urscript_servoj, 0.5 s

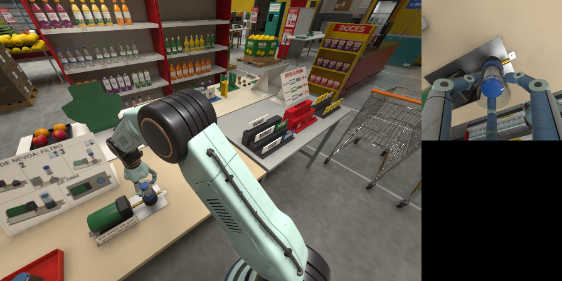R joints -17 35 89 -2 50 166, 524 165 124, 1 0 -100, -84 -55 0, 50, tips 0 -32 146, 29 18 146, -28 17 146. Torso joints 306. Base. Camera 38 160 718, 61 -45 -65, -59 -80 0
servoj([-0.3030, 0.6102, 1.5599, -0.0413, 0.8757, 2.8931])
rq_move(165)
set_thumb([0.000, -0.032, 0.146])
set_index([0.029, 0.018, 0.146])
set_middle([-0.028, 0.017, 0.146])
set_torso([0.306])
set_base([0.000, 0.000, 0.0000])

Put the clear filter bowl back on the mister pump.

servoj([-0.3010, 0.6089, 1.5619, -0.0391, 0.8746, 2.3708])
rq_move(143)
set_thumb([0.000, -0.039, 0.146])
set_index([0.034, 0.019, 0.146])
set_middle([-0.034, 0.020, 0.146])
set_base([0.000, 0.000, 0.0003])
